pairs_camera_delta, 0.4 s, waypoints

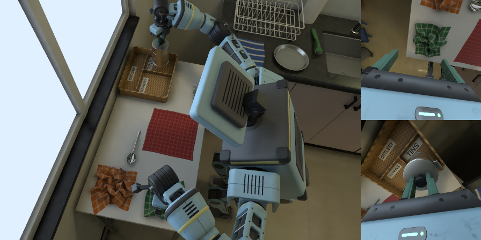R -103 -408 1360, -8 49 87, 66 -63 41, 26. L -64 280 940, -7 50 87, 19 -85 50, 110. Base. Camera 1183, 7 -50 -87

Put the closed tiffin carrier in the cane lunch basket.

R: position x=-1 y=+6 z=+10 rotation rx=+0.2 ry=-0.1 rz=+0.0 grip=-26 | L: position x=+0 y=+0 z=+0 | base forward=+0 left=+0 turn_left=+0.0
